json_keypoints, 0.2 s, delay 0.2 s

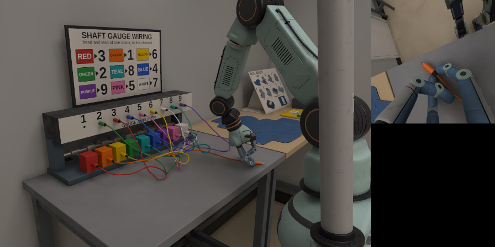R 269 -198 866, -41 -29 -87, 71 49 -50, 24, tips 0 28 102, 15 6 146, -14 6 146. Base. Camera -174 737 1295, 62 -74 -27, -77 -64 1
{"arm": {"points": [318.6, -163.7, 970.4, 253.7, -208.9, 877.5, 285.0, -187.3, 855.5], "thumb": [0.0, 28.2, 102.3], "index": [14.8, 6.2, 145.6], "middle": [-14.3, 6.4, 145.5]}, "base": [0.0, 0.0, 0.000]}

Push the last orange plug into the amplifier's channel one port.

{"arm": {"points": [317.9, -164.2, 968.2, 261.1, -203.6, 869.5, 275.8, -193.4, 859.1], "thumb": [0.0, 28.8, 102.5], "index": [-0.8, 0.8, 137.3], "middle": [1.5, 0.5, 137.0]}}
